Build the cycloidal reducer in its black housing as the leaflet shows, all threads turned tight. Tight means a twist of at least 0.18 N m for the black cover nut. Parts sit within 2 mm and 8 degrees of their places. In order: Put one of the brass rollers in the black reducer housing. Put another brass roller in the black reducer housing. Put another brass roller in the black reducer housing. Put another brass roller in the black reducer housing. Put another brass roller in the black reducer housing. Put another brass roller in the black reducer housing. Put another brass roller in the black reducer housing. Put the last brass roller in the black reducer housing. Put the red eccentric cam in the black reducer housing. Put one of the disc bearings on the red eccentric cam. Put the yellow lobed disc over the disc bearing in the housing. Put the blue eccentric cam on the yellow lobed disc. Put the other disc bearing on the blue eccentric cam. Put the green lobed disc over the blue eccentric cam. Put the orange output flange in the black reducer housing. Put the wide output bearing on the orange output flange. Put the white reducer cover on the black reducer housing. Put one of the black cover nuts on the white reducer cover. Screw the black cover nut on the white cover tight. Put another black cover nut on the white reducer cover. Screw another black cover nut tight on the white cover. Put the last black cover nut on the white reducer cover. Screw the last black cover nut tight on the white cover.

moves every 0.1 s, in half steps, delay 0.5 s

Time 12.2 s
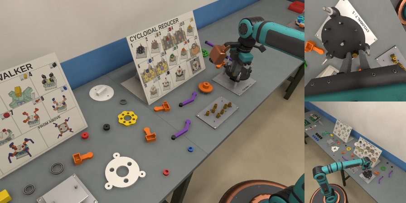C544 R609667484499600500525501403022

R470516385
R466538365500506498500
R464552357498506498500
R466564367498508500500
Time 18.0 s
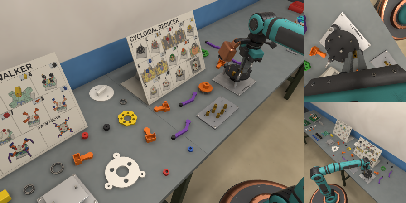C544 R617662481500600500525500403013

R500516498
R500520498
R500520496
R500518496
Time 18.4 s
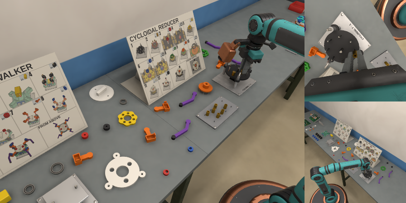C544 R617664481500600500525500403013

R500512496
R500508496
hold
hold
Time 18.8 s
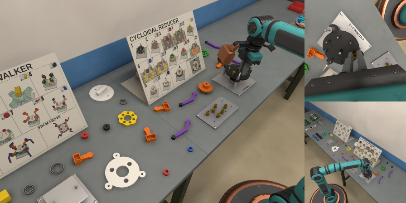C544 R617667481500600500525500403013

hold
R500500496498498500510
R500500496498498500509
hold
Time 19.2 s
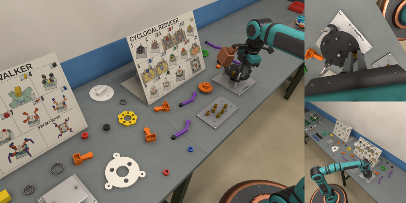C544 R617669481500600500525500403013

R500498498500500500500
hold
hold
R502482498
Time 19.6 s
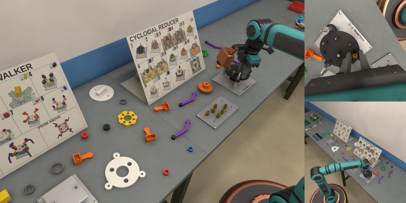C544 R617669481500600500526500403022

R502466498
R500442498
R498428494
R490432480500502500500
R481450462
R463476437
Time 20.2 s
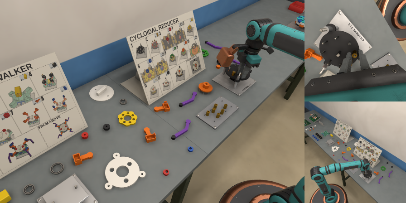C544 R617667481500600500526500403022

R449498415500504500500
R438518395
R432532383500506500500
R428546379500506502500
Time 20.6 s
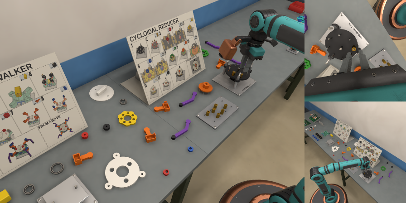C544 R615657478500600500525500403022

R430556381500506502500
R438562395500506502500
R450564413
R465558439
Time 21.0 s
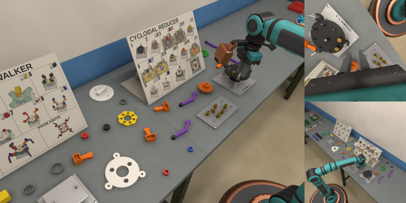C544 R605660461501600500522500403022

R481550462
R490532482
hold
R500504496
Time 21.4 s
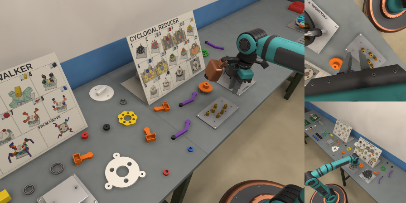C544 R595670445500600501520500402022

hold
hold
hold
R500506498500502500500
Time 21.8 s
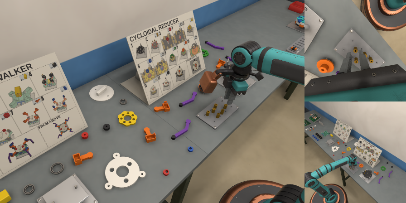C544 R593675442500600500519500402022

R500512498
R500522498
R502526498
R502526498
R502522498
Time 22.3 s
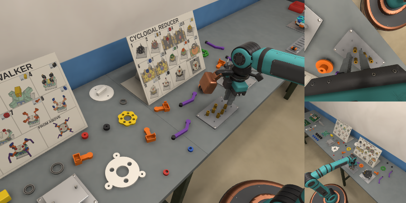C544 R593675441500600500519500402022

R500518500
R500514500
hold
hold
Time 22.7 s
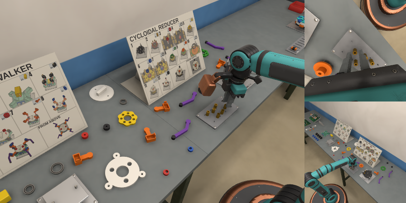C544 R593680441500600500519500402022

hold
hold
R502498498500500500478
hold
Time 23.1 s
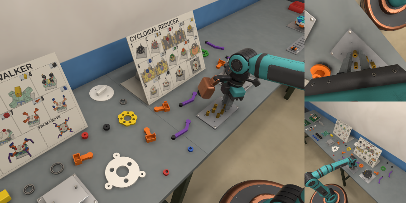C544 R593683441500600500519500402022

hold
hold
hold
hold
R500482498
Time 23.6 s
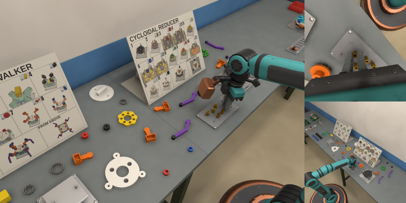C544 R593683441500600500519500402013

R500464498
R502438500
R506422504
R518416520
R529420539500502500500
R549428565
R566434587500504500500
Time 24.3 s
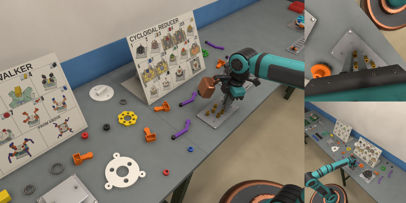C544 R593679441500600500519500402013

R580440603500506500500
R588446614500506498500
R592452620502506498500
R592460620
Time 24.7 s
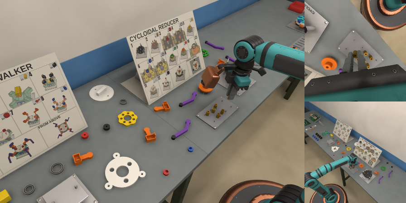C544 R597665447499600500518500402013

R586474610502504498500
R574490595500504498500
R555516571
R537536549
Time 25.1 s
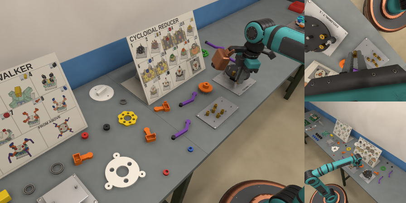C544 R610656465499600499515499401013

R522548526
R510548510
R504534502
hold
